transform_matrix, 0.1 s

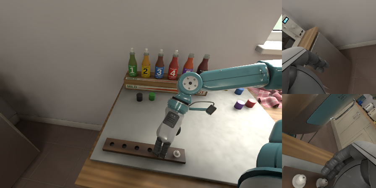R 318 -233 47, -3 10 -99, -26 96 10, 23, tips 15 28 124, 23 66 126, 6 66 126. L 402 398 323, 0 0 -100, -100 0 0, 96, tips 15 12 123, 21 -106 124, 4 -106 125. Base. Head -36 39. Camera 195 -50 444, 63 -45 -63, -58 -81 0
right matrix: -0.966 -0.255 -0.034 0.318 -0.257 0.962 0.096 -0.233 0.008 0.101 -0.995 0.047; gripper: 0.023; thumb: 0.015 0.028 0.124; index: 0.023 0.066 0.126; middle: 0.006 0.066 0.126
left matrix: 0.000 -1.000 0.001 0.402 -1.000 0.000 -0.001 0.398 0.001 -0.001 -1.000 0.323; gripper: 0.096; thumb: 0.015 0.012 0.123; index: 0.021 -0.106 0.124; middle: 0.004 -0.106 0.125
base: 0.000 0.000 0.000
head: -0.620 0.676

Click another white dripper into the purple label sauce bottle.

right matrix: -0.966 -0.256 -0.032 0.318 -0.258 0.961 0.096 -0.233 0.006 0.101 -0.995 0.043; index: 0.023 0.065 0.126
